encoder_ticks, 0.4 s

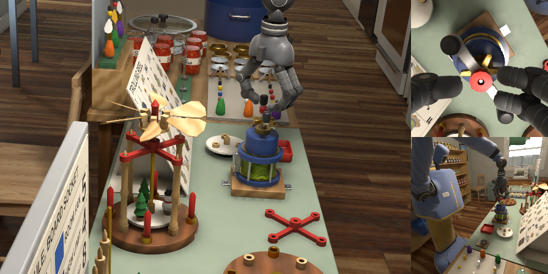R joints 137 10 -118 107 -58 38 38, 660 85 214, 1 0 -100, -85 53 -1, 34, tips 0 -29 158, 15 27 160, -15 27 160. Torso joints 504. Base. Camera 643 1600 807, 9 -91 -41, -99 -13 7
3605,2159,703,3262,1384,2483,2481,34,0,-29,158,15,27,160,-15,27,160,504,0,0,2048

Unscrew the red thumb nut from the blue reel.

3596,2159,702,3266,1387,2471,2485,34,0,-29,158,15,27,160,-15,27,160,504,0,0,2048
